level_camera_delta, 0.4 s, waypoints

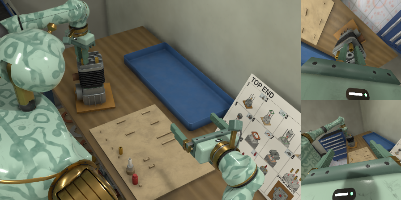R 110 720 770, -44 7 90, 90 9 43, 110. L -268 880 1307, 0 100 1, -81 -1 59, 22. Base. Camera 1109, 0 64 77, 100 1 0

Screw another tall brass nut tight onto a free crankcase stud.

R500500499500499500500 L500500499500409499478 B500499500
